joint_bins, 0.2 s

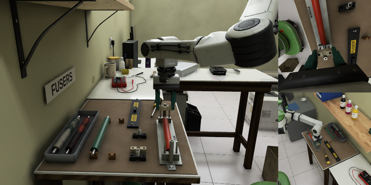R joints -70 68 108 117 -63 -85 37, 657 34 75, 0 0 -100, 100 3 0, 47. Torso joints 423. Base. Camera 698 876 398, 7 -95 -31, -100 -7 0

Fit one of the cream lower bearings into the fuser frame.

128 127 130 127 130 129 129 102 128 128 128 128
